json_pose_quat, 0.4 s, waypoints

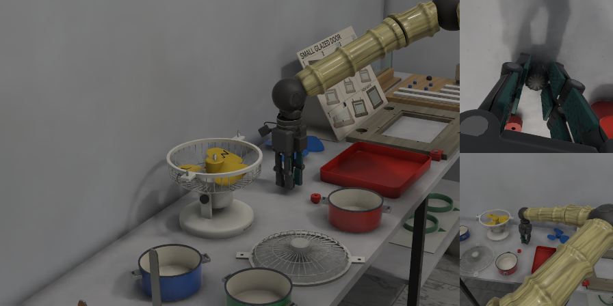R 721 -392 34, -1 -1 -100, -44 -90 1, 26. Camera 294 1286 822, 31 -87 -38, -95 -32 -2
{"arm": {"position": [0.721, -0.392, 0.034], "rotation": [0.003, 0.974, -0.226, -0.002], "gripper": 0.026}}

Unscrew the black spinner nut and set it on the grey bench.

{"arm": {"position": [0.722, -0.391, 0.024], "rotation": [0.002, 0.974, -0.225, -0.001], "gripper": 0.016}}
